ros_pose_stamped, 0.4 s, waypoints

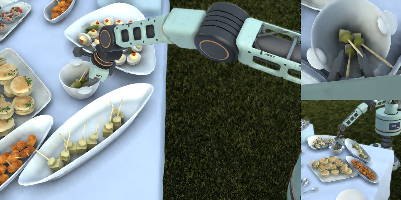R 359 -758 779, 28 -33 -90, -59 -80 11, 27. Camera 913 254 1866, -44 -55 -71, -79 61 2
pose: {position: {x: 0.3586, y: -0.7576, z: 0.7787}, orientation: {x: 0.930, y: -0.294, z: 0.188, w: 0.118}}
gripper: {position: 0.0272}

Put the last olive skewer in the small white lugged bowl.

pose: {position: {x: 0.3473, y: -0.7439, z: 0.8257}, orientation: {x: 0.930, y: -0.294, z: 0.189, w: 0.118}}
